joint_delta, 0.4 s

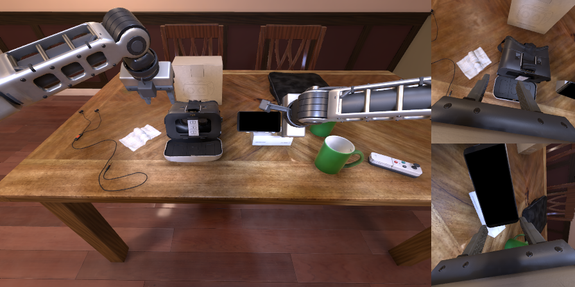R joints 105 42 -123 100 44 -50 -3, 606 -220 113, 74 -5 -67, 67 -4 74, 69. L joints 87 32 -75 87 63 -85 53, 598 149 199, 50 0 -86, 1 -100 0, 58. Torso joints 328. Head -1 42. Camera 124 -1 448, 75 -1 -66, -1 -100 0

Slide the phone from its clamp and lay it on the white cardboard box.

R516486509384795498302490 L500499500499501499499500 E501500
